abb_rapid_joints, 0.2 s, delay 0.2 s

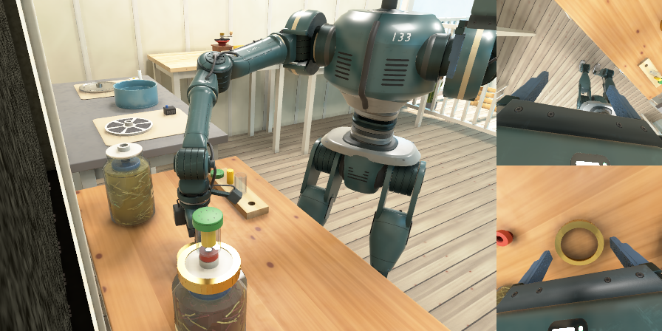R joints 82 21 -111 54 -81 66 -108, 587 -194 39, 0 1 -100, 65 76 1, 110. L joints -12 131 42 114 -44 93 -135, 331 253 437, 0 0 -100, 0 -100 0, 110. Torso joints 439. Base. Camera 1072 226 568, -76 -46 -45, -53 85 2
T_ROB_R: MoveAbsJ [81.8,21.5,-110.9,53.6,-81.3,65.9,-107.8], vmax, fine, tool0;
T_ROB_R: g_MoveTo 109.7;
T_ROB_L: MoveAbsJ [-12.5,130.6,42.0,114.3,-44.1,92.6,-134.8], vmax, fine, tool0;
T_ROB_L: g_MoveTo 110.0;
Set_torso [438.6];
Set_base [0.0,0.0,0.0];

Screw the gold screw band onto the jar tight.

T_ROB_R: MoveAbsJ [79.0,19.8,-110.8,50.1,-81.6,64.1,-109.2], vmax, fine, tool0;
Set_base [-0.1,0.0,0.0];
